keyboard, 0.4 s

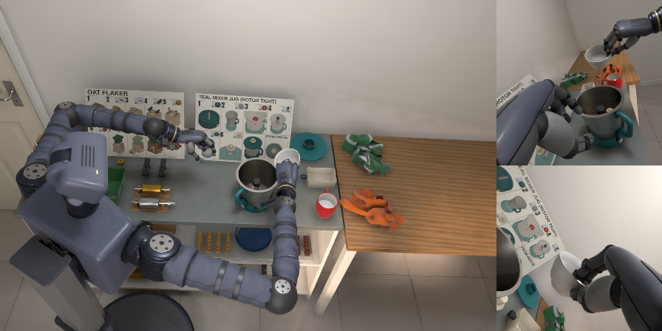R 204 1174 922, 39 67 63, -25 -58 77, 0, tips 15 41 124, 23 55 125, 6 56 126, -10 43 56, -22 42 51. L -95 1187 991, 47 85 -25, -86 37 -35, 20, tips 15 -22 124, 15 -72 125, 6 -43 74, -10 -40 66, -21 -39 60. Base. Camera 1460, 4 78 63, 100 -5 0

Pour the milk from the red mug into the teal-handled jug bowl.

R> d15 f23 w4 i4 e13 j9
